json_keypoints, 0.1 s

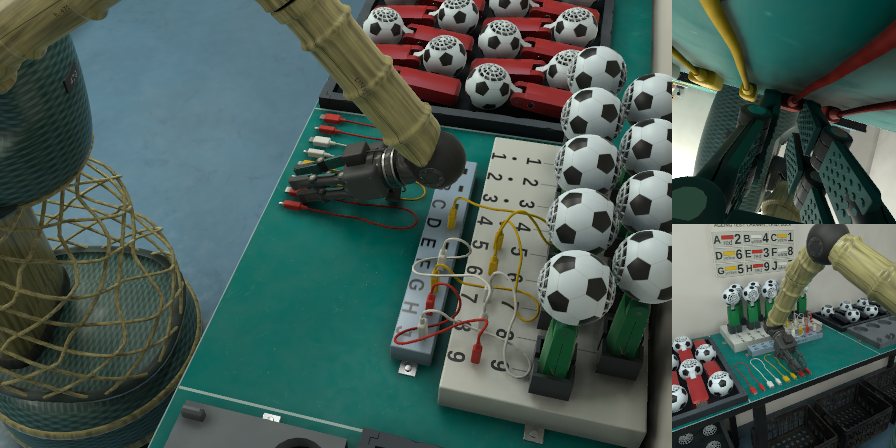R 633 -173 30, -90 18 -40, -19 -98 0, 17. Camera 799 -1071 889, -9 68 -73, 100 8 -5
{"arm": {"points": [741.0, -193.9, 78.5, 636.9, -154.6, 30.1, 629.8, -190.7, 30.1]}}

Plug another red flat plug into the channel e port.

{"arm": {"points": [745.5, -194.4, 110.7, 643.1, -159.6, 56.8, 637.5, -187.8, 56.8]}}
